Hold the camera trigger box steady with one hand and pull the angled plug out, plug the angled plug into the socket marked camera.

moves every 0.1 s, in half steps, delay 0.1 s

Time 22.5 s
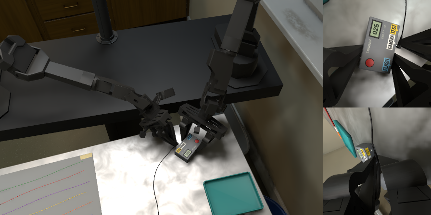C554 R505710367567561457454579541006 L515713364467586460422499562049

R506462459496502491500 L499558562526508492500
R505460455 L499560564
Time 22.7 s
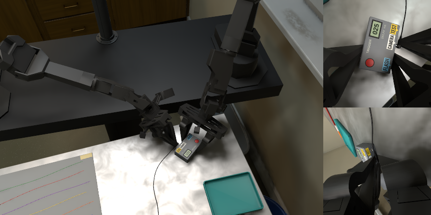C554 R506710367567560457454579540006 L515713364467586460422499562049

R506460454
L498560563525510490500
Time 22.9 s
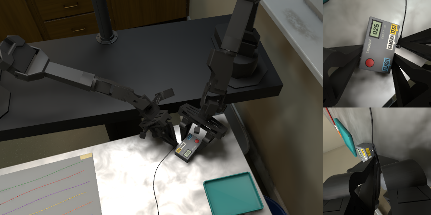C554 R506710367567561458454579540006 L515713364467586460421499562049

R506462457
R506464459 L499560562
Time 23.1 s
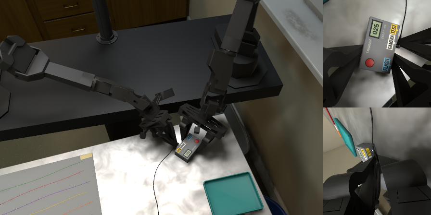C554 R506710367567561458454579540006 L515713364467586460421499562049

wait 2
R507460458495506489500 L497560568
R510456451494508487500 L495562572527512490500
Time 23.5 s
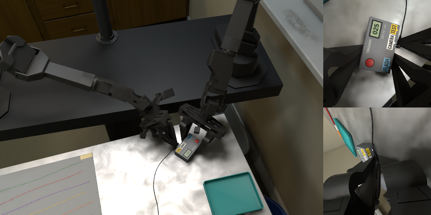C554 R506710367567560458454579540006 L515713364467586460421499562049

R507448427492510486500 L486564581529516489500
R504438402492510486500 L480566590531520488500
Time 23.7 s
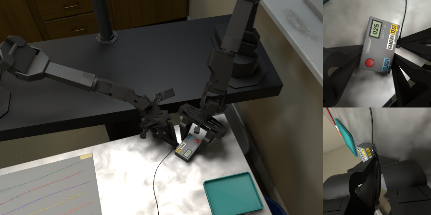C554 R506710367568559457455580540006 L515713364467586460421499562049

R501430387492512486500 L475566596534522489500
R497424377493514483500 L472568603534524489500
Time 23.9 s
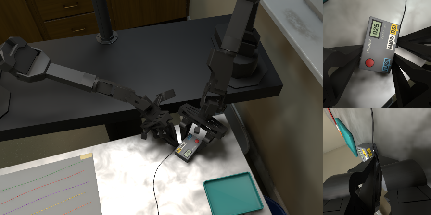C554 R507710366568559457455580539006 L515713364468586460421499562049

R495424376493516483500 L469568605534524489500
R495422379 L470568602
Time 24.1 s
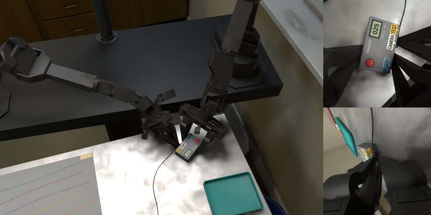C554 R507710366568559457455580539006 L515713364468586461421498562049

R495416396493514483500 L475566596531522488500
R495412417496512483500 L482566586529518489500
R499432437496510488500 L490564576526514489500
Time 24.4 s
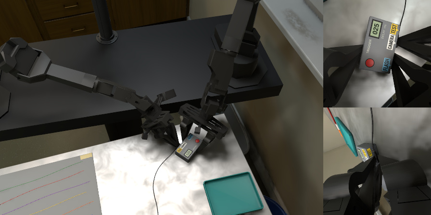C554 R507710366568559457455580539006 L515713364468586461421498562049

R502454457499506491500 L497562568525510490500
R503452483499504491500 L504558558523506491500
R505446507499500491500 L511556551520504491500
R505444511 L513556550
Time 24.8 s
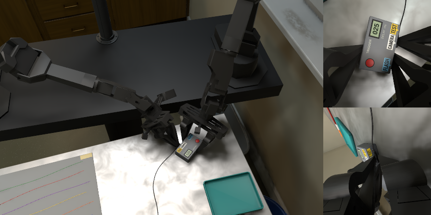C554 R507710366568559457455580539006 L515713364468586461421498562049

R505444514
hold
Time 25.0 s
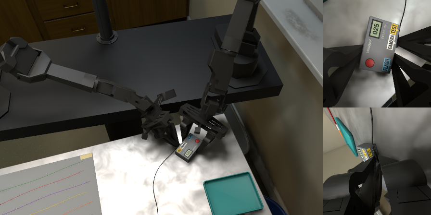C554 R507710366568559457455580539006 L515713364468586461421499562049

hold
hold
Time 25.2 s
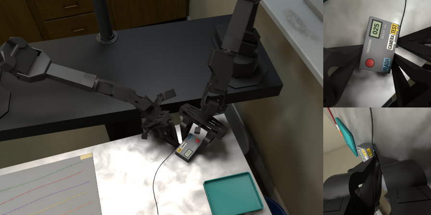C554 R507710367568559457455580539006 L515713364468586461421499562049

R507442510499498491510 L505536531511502495500
R507442510499498491508 L496518515506502498517
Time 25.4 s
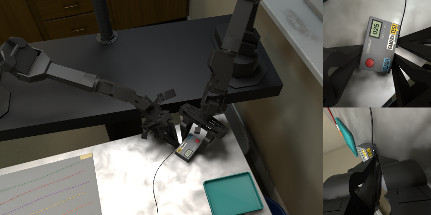C554 R507710367568559457455580539011 L515713364468586461421499562049

R504442509 L492502503500500500500
R503438510 L491488491494500502500
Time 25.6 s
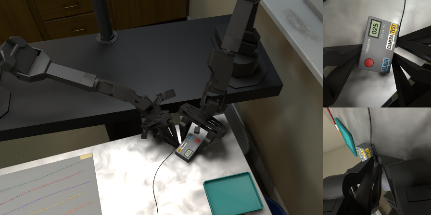C554 R506710367568560457454580539014 L514713365467586462422498563065

R499434513 L499480481
R496430515499498488517 L498472480492498503500
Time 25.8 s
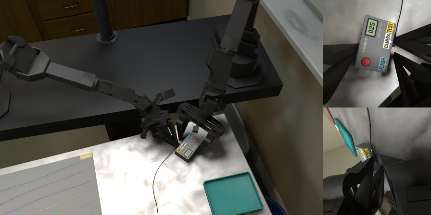C554 R506710367568560457455580539014 L514713365467586461422499562066

R489420523 L503464483
R479408529 L508450484
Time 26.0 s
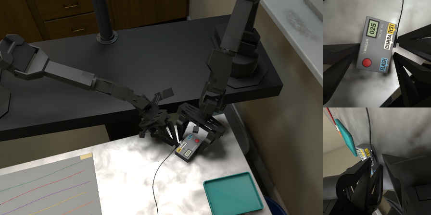C554 R504708368568559457455580539031 L514712365468586461422499562066

R466398539499498491500 L514426492493496505500
R457376543497498492500 L517402500
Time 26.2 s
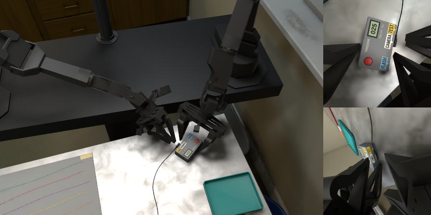C554 R501706370568560457455580540031 L515710365468586461421498562066

R450358540 L519378509
R449352536 L522366517492500503500
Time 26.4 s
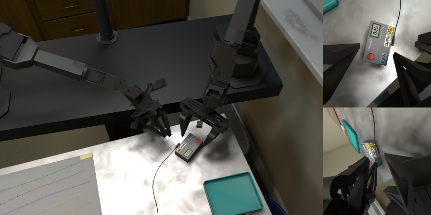C554 R498700373568560457455580539031 L517703366468586461421498561066

R455358534 L525366519
R463370531 L525376519
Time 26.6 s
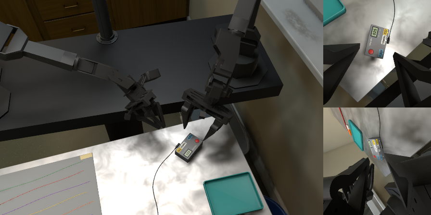C554 R494691376568559457455580539031 L519694369467586461421498562066

R475392527 L520398515
R485412520 L513422508
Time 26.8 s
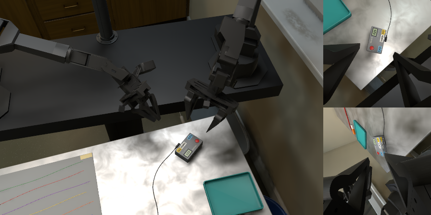C554 R491686378568559456455580539031 L521687371467586461421498562066

R493432515 L506444501
R496444508
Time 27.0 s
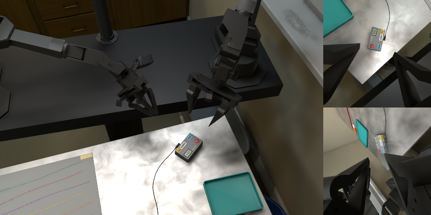C554 R490683379568559457455580539031 L521684372468586461421498562066

L501470492
hold
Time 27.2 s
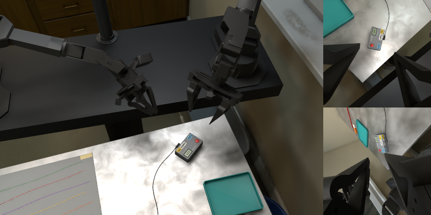C554 R490683379568559457455580539031 L522683372468586461421498562066

R501456504500498493470 L499478491
R504470499 L493496493495500503500
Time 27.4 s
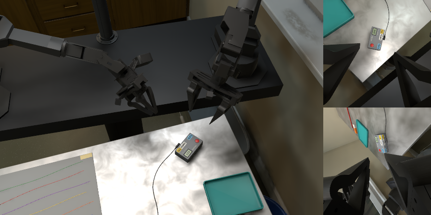C554 R490683379568559457455580539028 L522683372468586461421498562066

R510484493499500496500 L488520494497502502500
R515496490 L483550490497502502500
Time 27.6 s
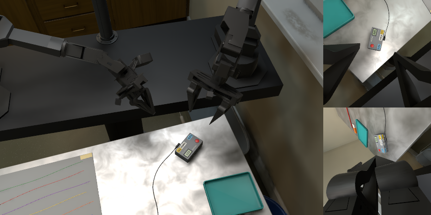C554 R490683379568559457455580539000 L521684372467586460421498562066

R518510485499502498500 L479574488495500503500
R525516480 L477584482493498505500
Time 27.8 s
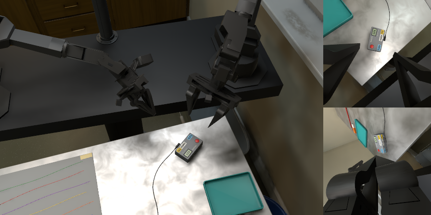C554 R491686379567560457453579539000 L520689371467586460421498562066

R533520477500504497500 L476586480491498504500
R536526475500504497500 L477582477
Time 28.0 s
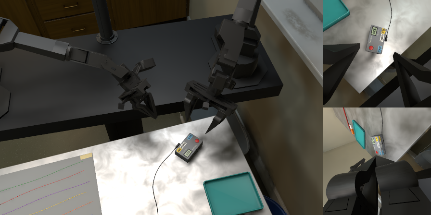C554 R492690377566561457453579539000 L519697369466584458421499561066

R538534473502504499500 L477576477
R539538472500504500500 L481564479497498502500
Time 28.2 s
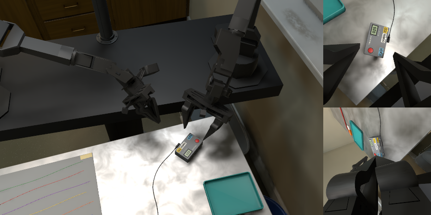C554 R495694376565562456452578540000 L517703368466584457421500561066

R541538471500504500500 L485550482497498502500
R539534472500502500500 L486530480495498503500
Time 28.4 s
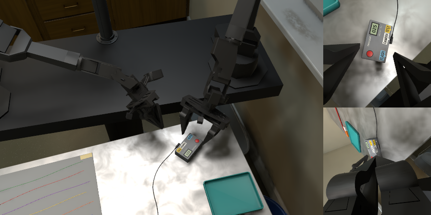C554 R497700374563563456451577541000 L516708366466584457421500561066

R538528473 L488512479
R535518473 L487500482495498503500
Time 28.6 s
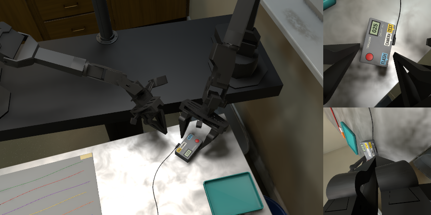C554 R500705373562565456450576541000 L515711365466583456421500561066

R533508474 L490492485495500503460
R530498476 L490486485494500502460
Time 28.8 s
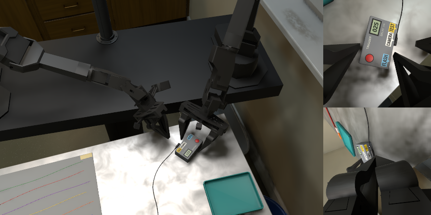C554 R501708371562565456450576541000 L515711365466583456420499560060

R529490479 L490488490496500501460
R524482483 L494502499500502500490
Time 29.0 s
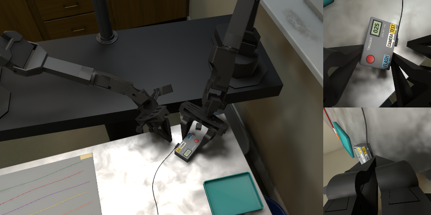C554 R503710370562565456450576541000 L515711365466583456420499560049

R521476485 L500518510506504498490
R515472487498502494500 L505534524514504495490
